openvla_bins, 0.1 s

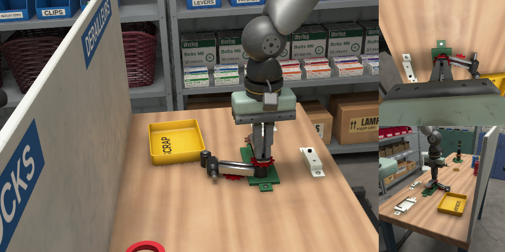R 142 48 914, 6 89 46, -100 9 -4, 6. Camera 529, -6 -89 -46

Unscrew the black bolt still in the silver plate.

128 128 128 126 90 109 0
